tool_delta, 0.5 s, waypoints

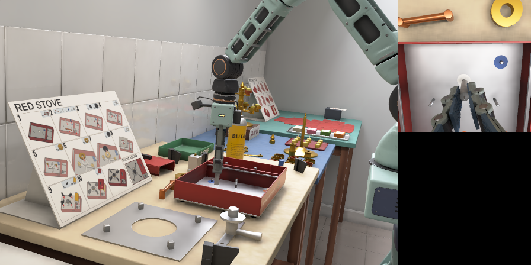R 81 327 1193, 0 100 0, 13 0 99, 13. Base. Camera 1236, 2 19 98, 100 -8 0

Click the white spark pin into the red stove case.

R502498513500500500487 B500500500
